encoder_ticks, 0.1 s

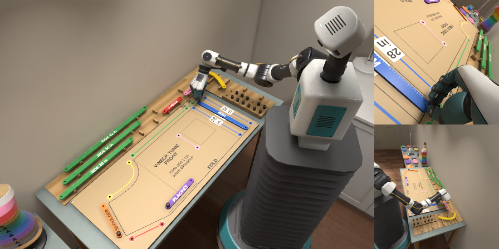R joints 24 35 75 70 -91 -74, 469 -375 44, 1 3 -100, 34 94 4, 8, tips 15 35 124, 23 58 125, 6 58 126, -10 43 56, -22 41 51. Torso joints 405. Base. Camera 338 890 1248, 10 -66 -75, -99 -16 0
2320,2446,2903,2849,1008,1202,8,15,35,124,23,58,125,6,58,126,-10,43,56,-22,41,51,405,0,0,2048

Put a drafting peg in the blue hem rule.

2320,2445,2895,2848,1011,1195,0,15,43,122,24,57,124,6,52,123,-10,43,56,-21,41,51,405,0,0,2048
